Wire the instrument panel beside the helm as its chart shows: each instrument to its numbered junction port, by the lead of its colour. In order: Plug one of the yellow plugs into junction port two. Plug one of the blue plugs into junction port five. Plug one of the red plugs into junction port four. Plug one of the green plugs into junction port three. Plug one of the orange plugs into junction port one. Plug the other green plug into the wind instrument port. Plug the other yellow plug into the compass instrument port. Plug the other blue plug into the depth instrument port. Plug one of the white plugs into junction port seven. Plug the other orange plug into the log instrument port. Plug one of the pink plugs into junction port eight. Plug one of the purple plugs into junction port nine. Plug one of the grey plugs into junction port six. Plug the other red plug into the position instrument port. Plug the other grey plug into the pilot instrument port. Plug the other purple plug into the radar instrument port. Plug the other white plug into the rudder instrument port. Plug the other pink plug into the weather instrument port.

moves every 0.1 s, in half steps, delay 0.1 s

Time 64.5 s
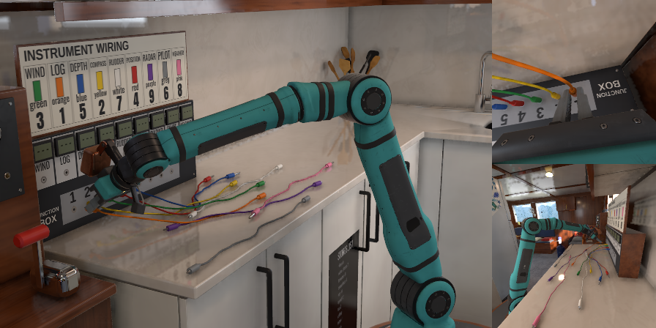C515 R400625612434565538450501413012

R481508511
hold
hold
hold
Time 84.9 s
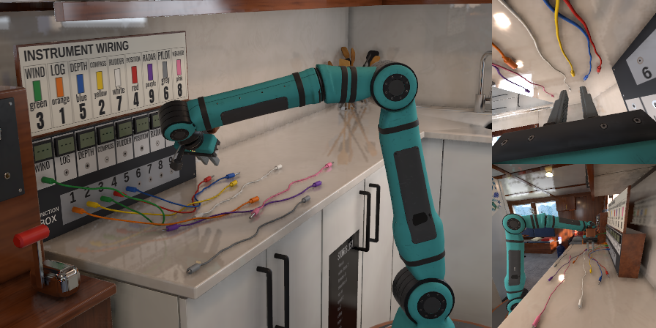C515 R472615681533564569409500542023

R510504506
hold
hold
hold
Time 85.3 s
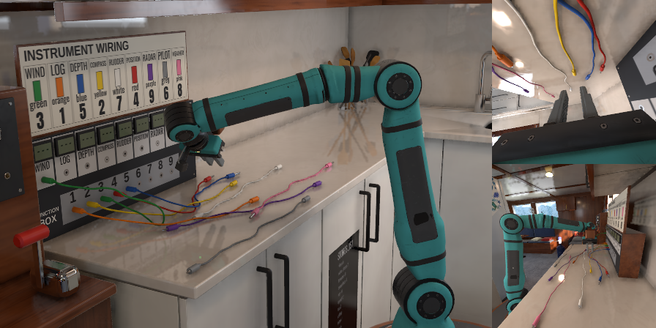C515 R474616684533564569410501543023

R506506508
R512514521
R520524537
R527532547
R533542560501502502500
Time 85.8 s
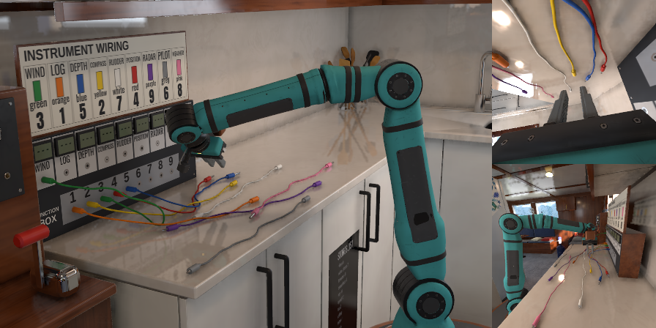C515 R475618687533564569410501543023

R535548570
R537554573
R533556568
R528554553
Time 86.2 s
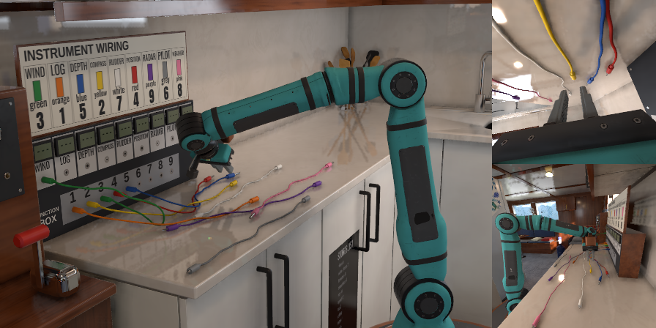C515 R481626699533564569410500544023

R520552537
R512542521
R507532510
R504518503
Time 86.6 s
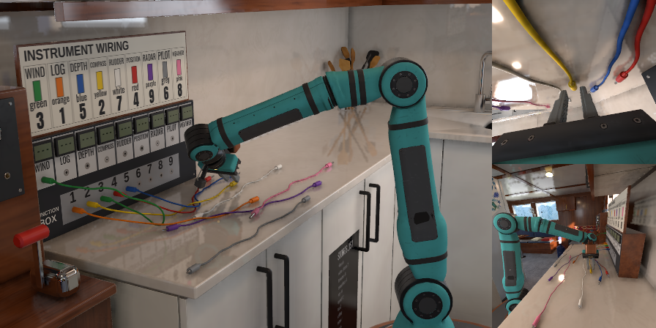C515 R485635707533564569410500544023

hold
hold
R502500499500500500477
hold
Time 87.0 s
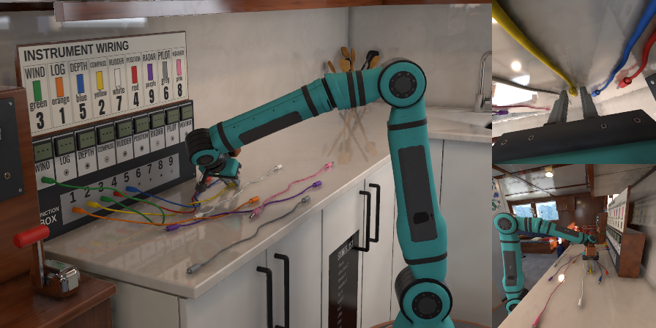C515 R485638707533564569410500543023

hold
hold
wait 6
R499486494
R495470489
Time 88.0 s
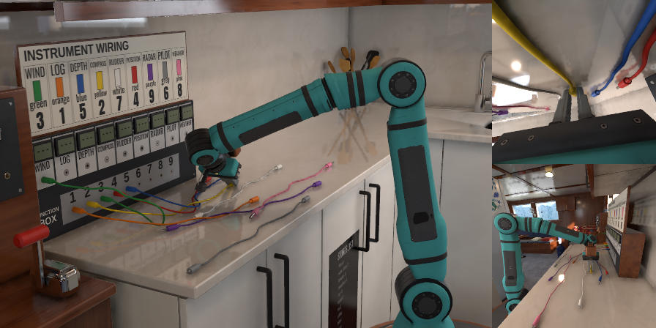C515 R485638707533564569410500543012

R487450477501498502500
R477440467501496502500
R461434448500486500500
R449436433500476500500
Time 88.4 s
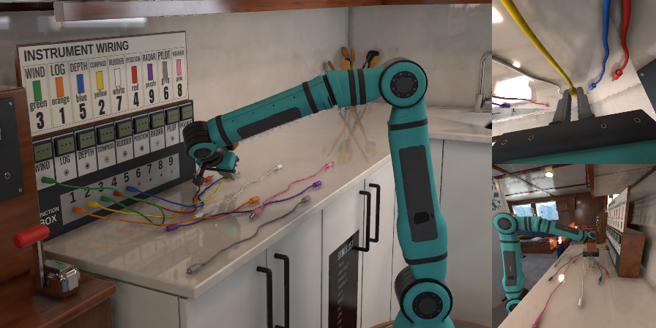C515 R483631704532564570410499543012

R440446426500464500500
R441458427500458500500
R443464431500454500500
R445468432500452500500
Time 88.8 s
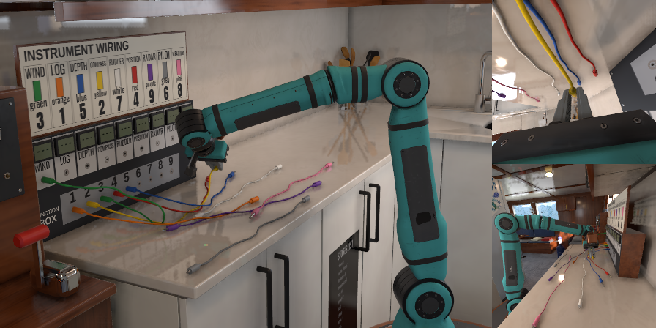C515 R473621693520564574403500526012

R444468433500452502500
R444470434500452502500
R445470434500452502500
R446470433500452502500
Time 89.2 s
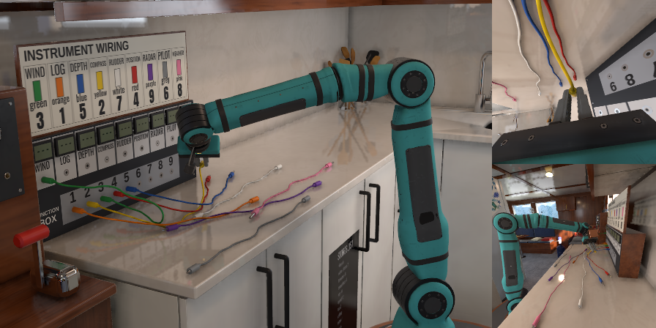C515 R462615681498564577400500498012

R446470433500452502500
R445470432500452500500
R444468433500452500500
R444468432500452500500
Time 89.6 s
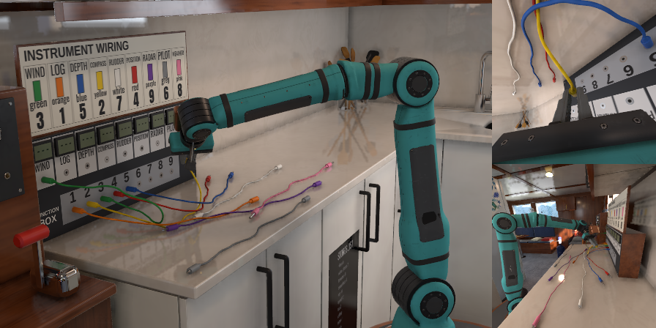C515 R452610670476564573405500469012

R446468431499452502500
R446470432499452502500
R445470431499452502500
R445470431499452502500
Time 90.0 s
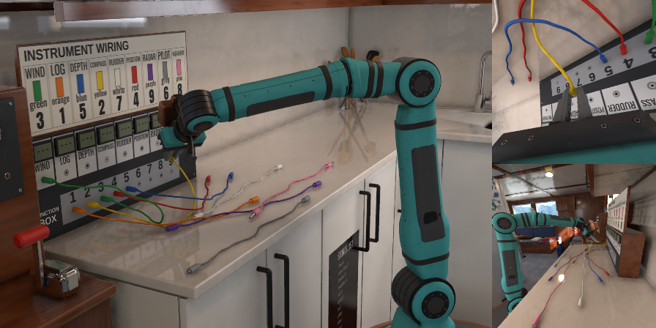C515 R442604658457564564417500444012

R443468427499452502500
R440468427499454501500
R428474428500458500500
R416488437500466500500
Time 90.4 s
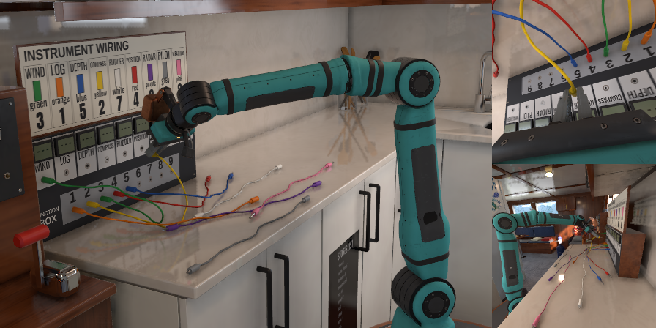C515 R432599646441564549436500423012

R420510465500478500500
R430528496498488501500
R449530517
R466522521
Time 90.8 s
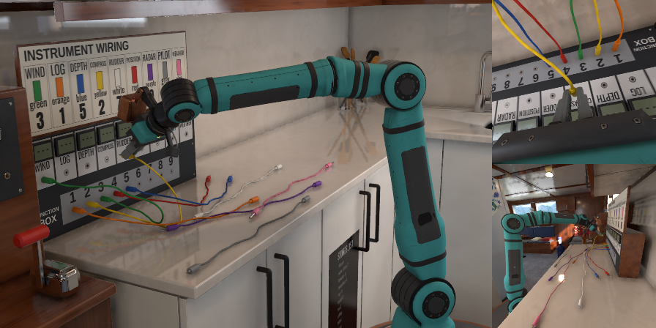C515 R418599638434564539449500414012

R481512511
hold
hold
hold
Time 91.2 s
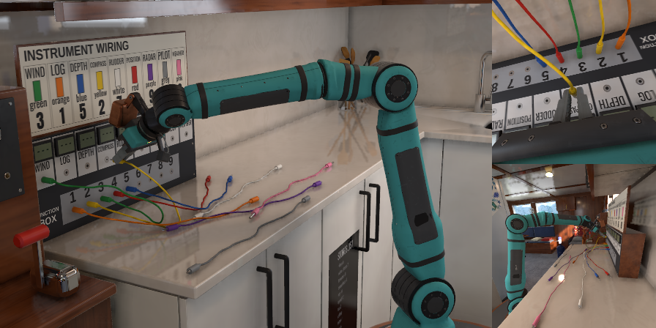C515 R413602641434564538450500414012

hold
hold
R505500497
hold
R505500497
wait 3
R502500499
R498502501
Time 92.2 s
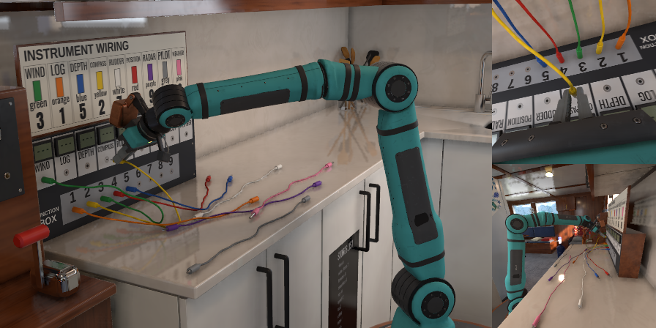C515 R413602641434564539449500414012

R495502503
R493502504
R493500504
R492500502
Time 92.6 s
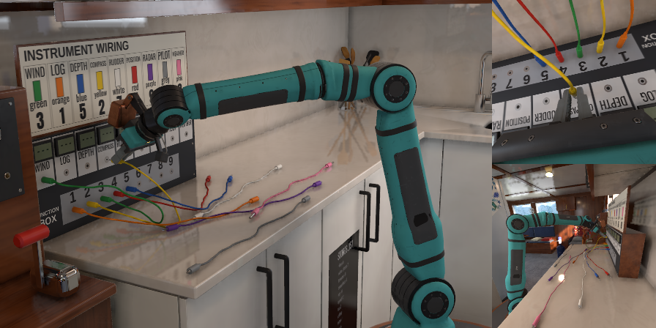C515 R412602642434564539449500414012

R492500502
R492500502
R493500504
R493500504
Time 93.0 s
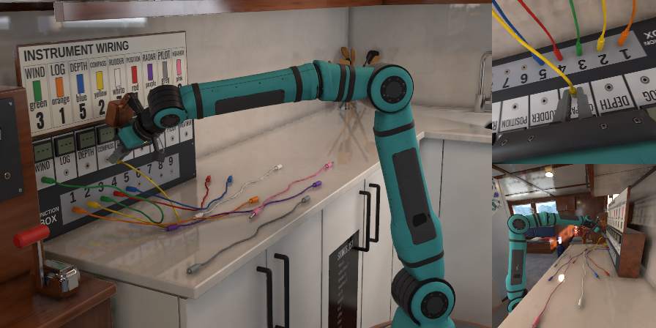C515 R410602643434564539449500414012

R493500504
R491500505
R491500505
R490500506
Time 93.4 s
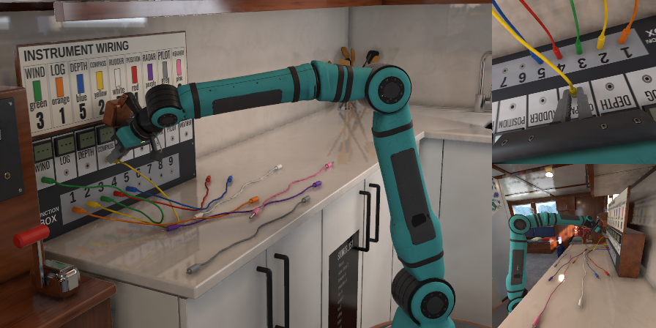C515 R408602644434565538449500414012

R490500506
hold
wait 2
R502500499
R503500498501500502515
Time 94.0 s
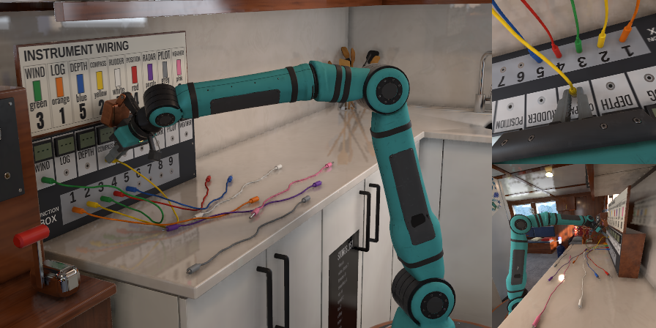C515 R407602644434565538449500414012

R503500498501500502511
R503500498
hold
hold
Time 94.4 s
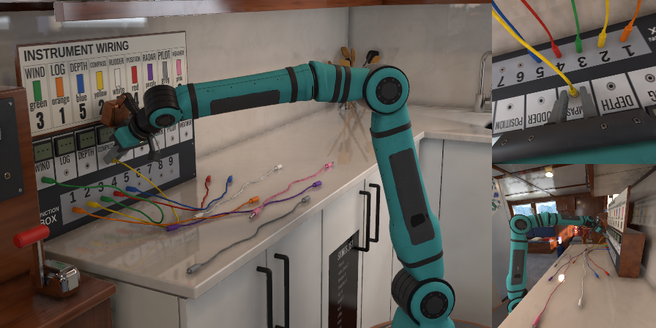C515 R407602645434564539449500414023

hold
hold
R515490494
R528480488500500500503
R550468487
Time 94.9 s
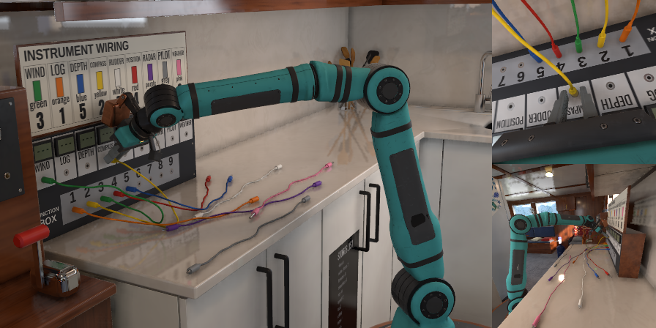C515 R408602644434564539449500414023

R567464496500504500500
R583476519500516500500
R588490543500530500500
R579508559500540500500
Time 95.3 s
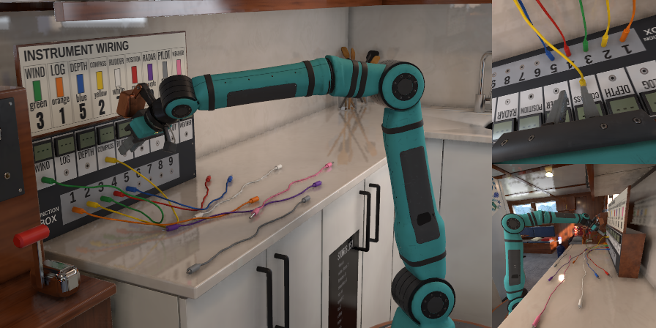C515 R420596645435564542445499416026

R565516562502546499500
R554520562502548499500
R549522560501548499500
R550522561500548500500
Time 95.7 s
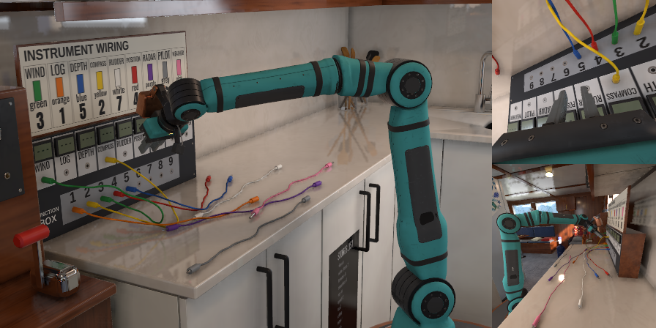C515 R430599656449564557425499434026

R551522560500550500500
R553522560501550498500
R552522560501550498500
R552522560501550498500
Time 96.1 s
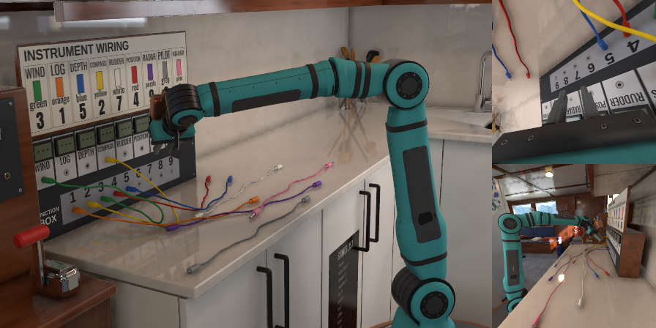C515 R439602667467564570409499458026

R551522560500550500500
R550522559501550498500
R551522559500550498500
R551522558500548498500
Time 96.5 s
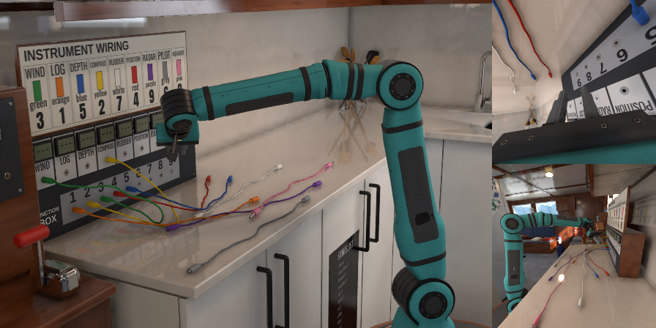C515 R447606678489564576401499486026

R552522560500548500500
R552522560500548500500
R552522560500550498500
R553524561500548498500
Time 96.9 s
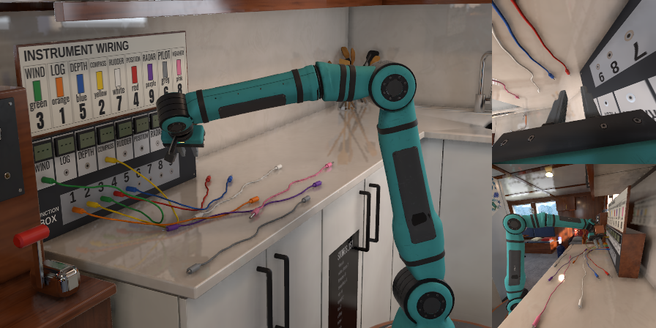C515 R456610688510564576401499515026

R552524563500546498500
R554524564500538500500
R551522563500530500500
R544518551500518500500
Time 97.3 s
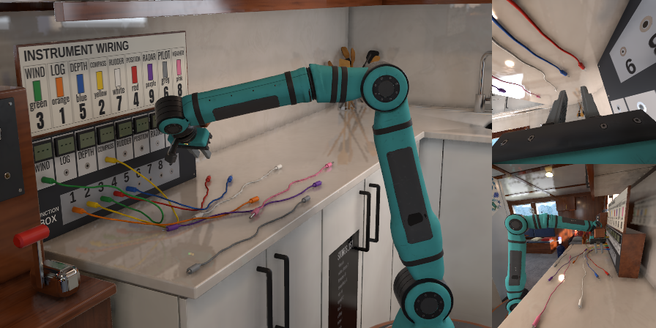C515 R465614699530564571408499539026

R533514538
R519508520
R509502509
hold
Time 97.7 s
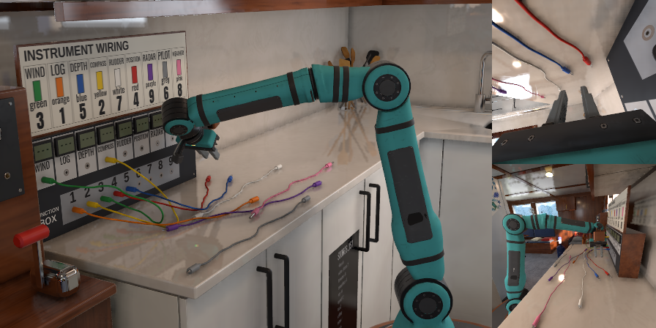C515 R470616706534564569411500545026

hold
R504500498
hold
R504502500500498500497
R508504503500494500507
R510508506500486500500
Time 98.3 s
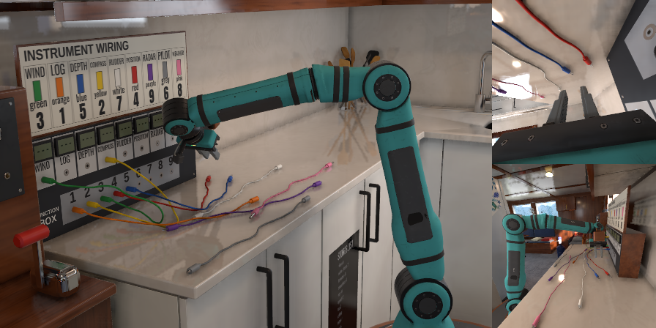C515 R470617706534564569410500544023

R511510508500480500500
R511512510500472500500
R512514512500466500500
R519518516500462500500
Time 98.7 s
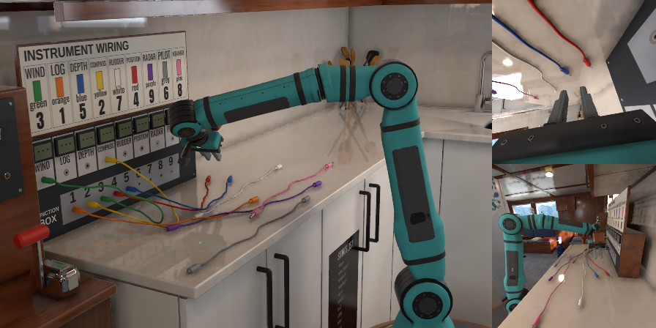C515 R471618707527564572406500535023

R525528521500462500500
R535542533500472500500
R545556543500484500500
R545564544
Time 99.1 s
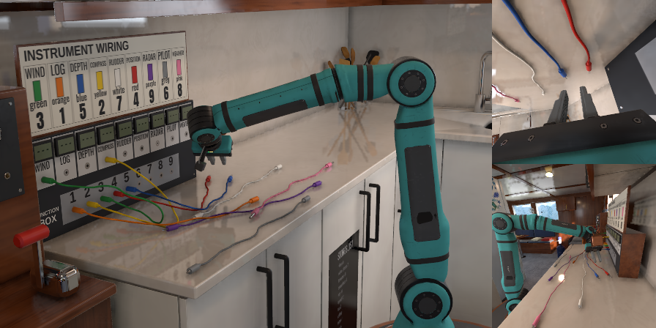C515 R475623711511564576401501514023

R537566536
R525556525
R514544515
R507528507
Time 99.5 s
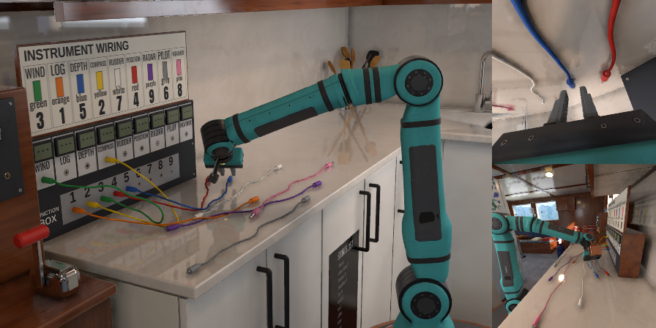C515 R481634718509564576401501511023

hold
hold
R504500498
R504500498500500500477
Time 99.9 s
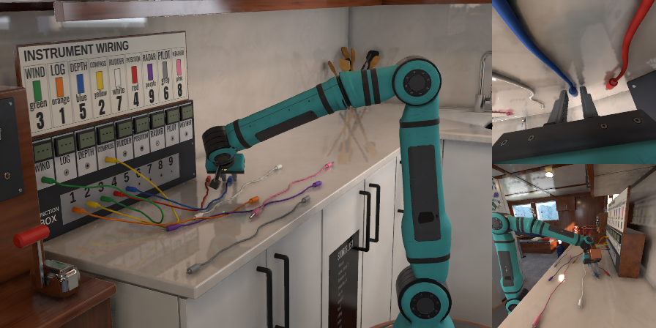C515 R482638720509564576401501511023

hold
hold
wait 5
R500498500
hold
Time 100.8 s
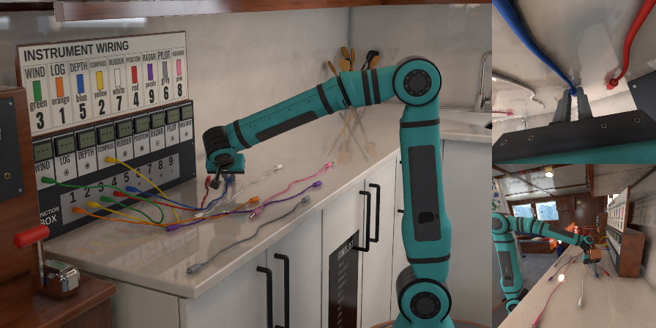C515 R482638720509564576401501511012

hold
hold
hold
R501484494
R499468488
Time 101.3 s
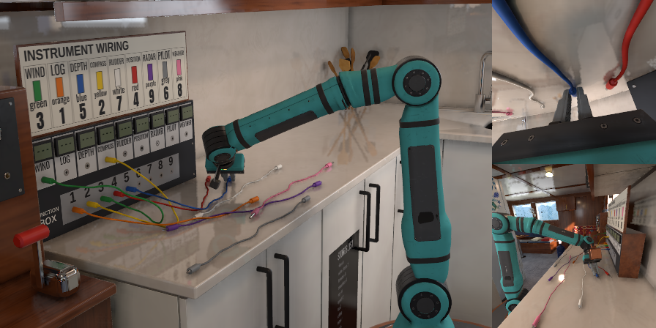C515 R482638720509564576401501511012

R491448473500498502500
R481438458500496502500
R467434435500492500500
R453436416500486500500
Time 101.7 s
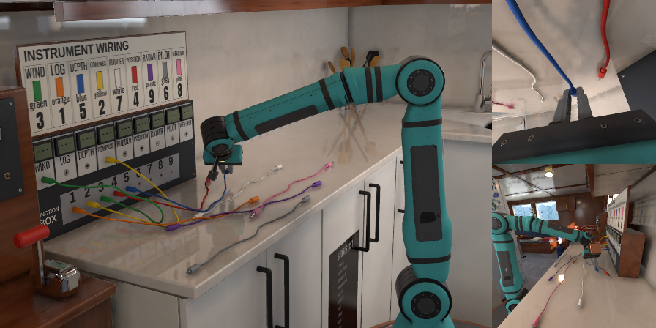C515 R480629715508564576400500510012

R443442401500476500500
R436448392500466500500
R434452390500460500500
R432454389500456500500
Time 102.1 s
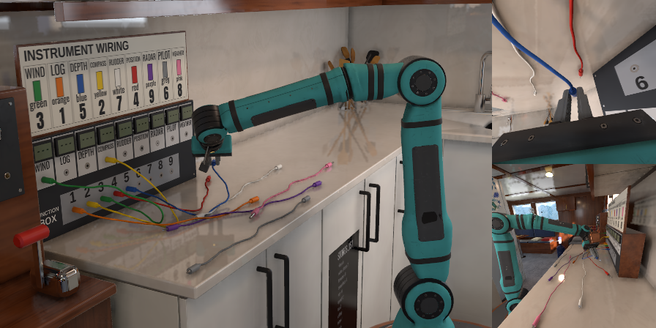C515 R469619698497564577400501495012

R431456388500456502500
R432454387500456502500
R430456387500456502500
R430454387499454502500
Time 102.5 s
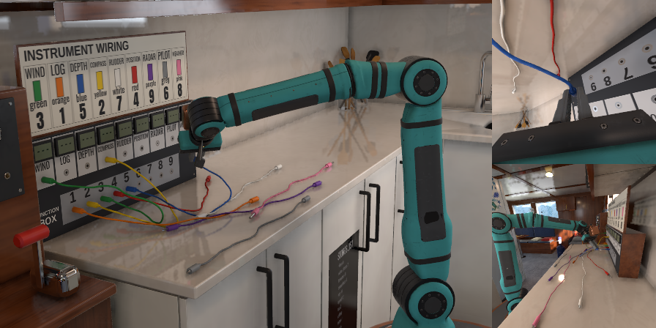C515 R457611679477564574405501470012

R431456389499454502500
R431454387499454502500
R432454388499454502500
R431456386499454502500
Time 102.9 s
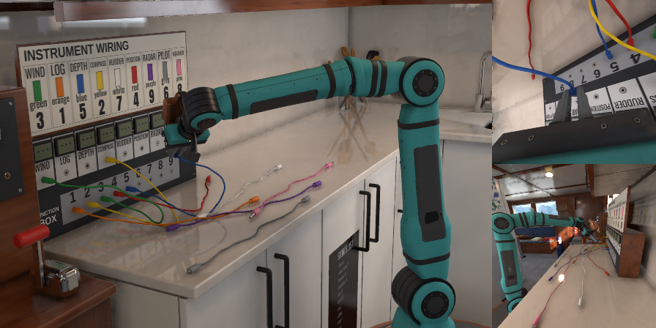C515 R445603660458564565416500445012

R431462386499456502500
R431470382500456500500
R429480380500458500500
R429488382499460501500
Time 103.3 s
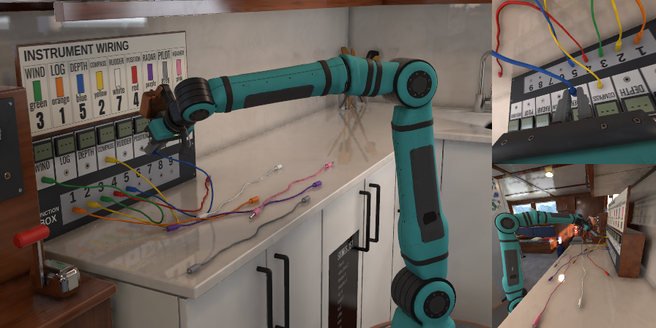C515 R432596640443564552433501426012

R423500390498468501500
R419510408498476501500
R421528447498484501500
R430536487
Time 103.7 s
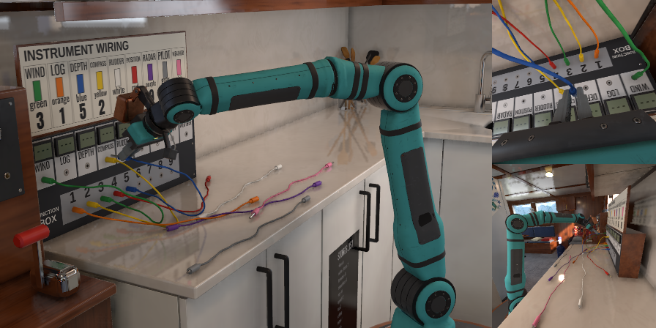C515 R418596622435564540448500415012

R448532515
R463522519
R479510512
hold
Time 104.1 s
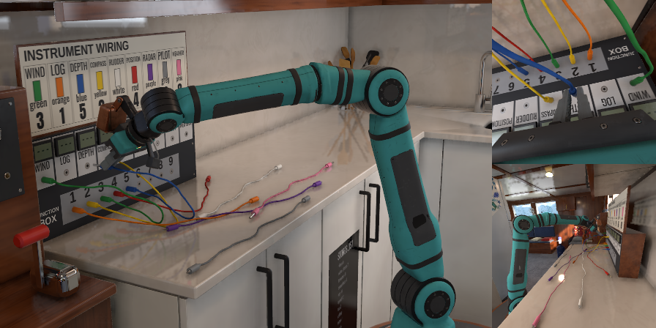C515 R409601623433564538450499413012

hold
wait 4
R505502497
hold
hold
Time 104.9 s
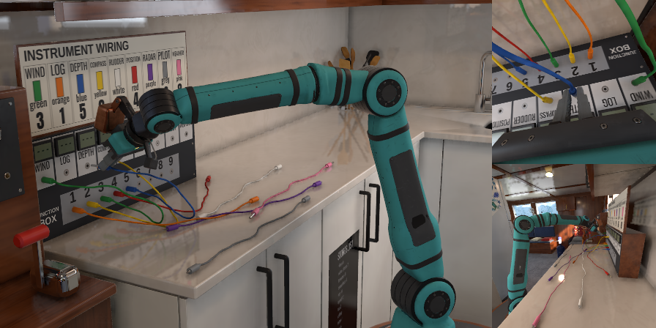C515 R408601624433564538450499413012

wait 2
R500502500
R497502502503500501500
R493504504504500502500
R491504505502500503500
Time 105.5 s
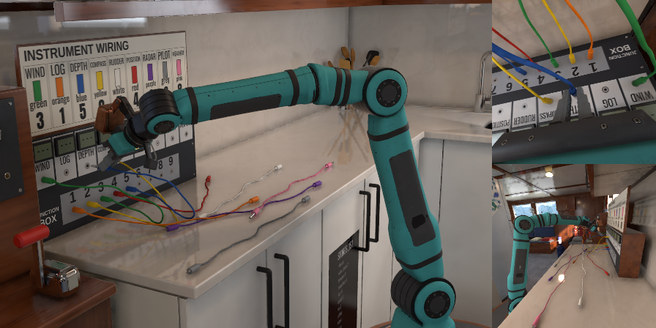C515 R408602624433564538450499413012

R491504505
R491502505
R493500504
R493500504
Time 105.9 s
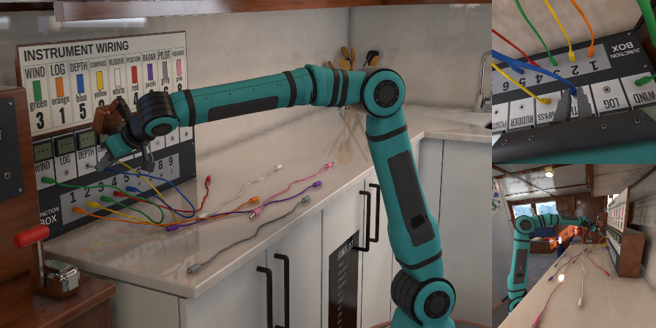C515 R405602625432563539450499413012

R491500505
R490500503
R491500505
R493500504
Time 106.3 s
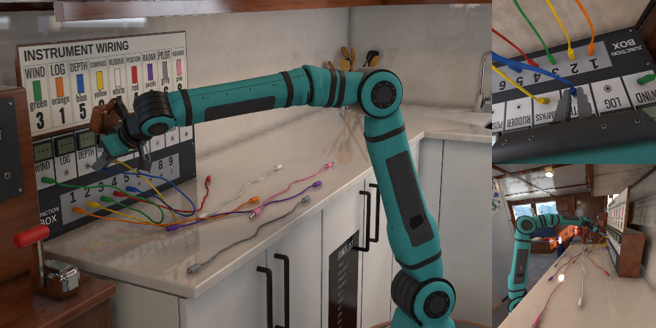C515 R403602626432563539450499413012

R491500505501500502500
R490500506
R488500507
R490500506
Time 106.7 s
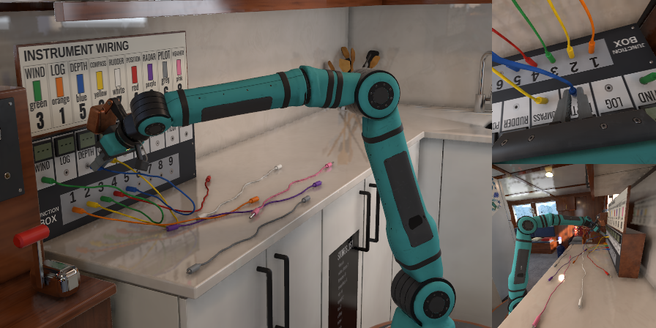C515 R402602627432562539450500414012

R490500506
R488500507
R485500506
R485500506
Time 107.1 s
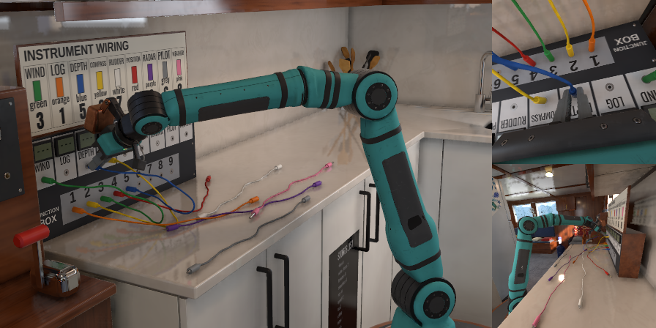C515 R400602628433563539450500414012

hold
hold
hold
hold
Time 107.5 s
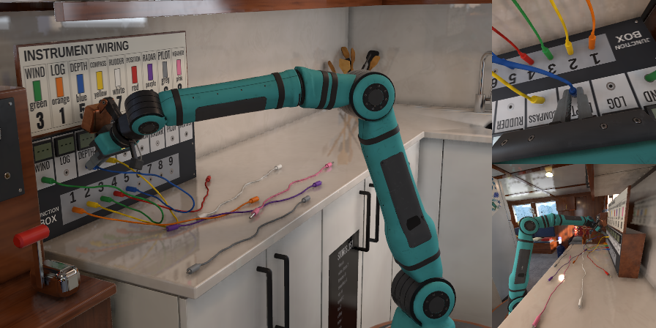C515 R398602629433563539449500414012

R500500500
R503502498501498502514
R503502498501498502511
hold
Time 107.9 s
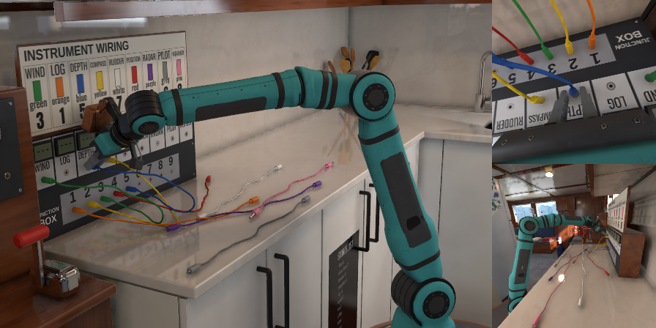C515 R398603629433563539450500413026

hold
hold
hold
hold
R514490492
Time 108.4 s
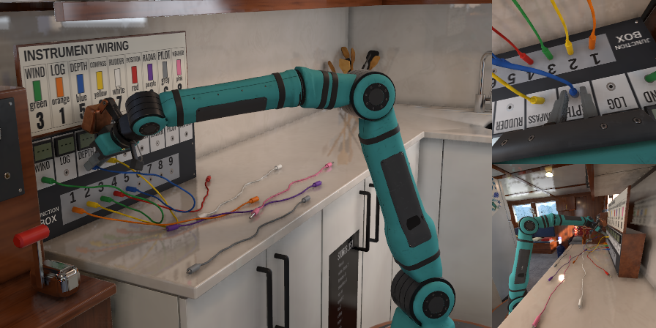C515 R398603629432562539450500413023

R527480487
R545466481
R562458483500496500500
R575460494500484500500
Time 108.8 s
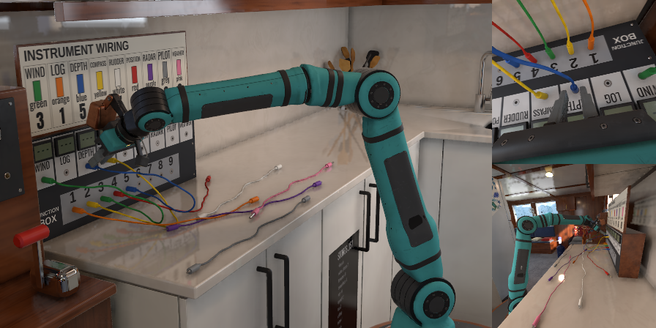C515 R403599627432562539450500413023

R584466505500470500500
R580480518500460500500
R569492525500456500500
R559502528499454498500
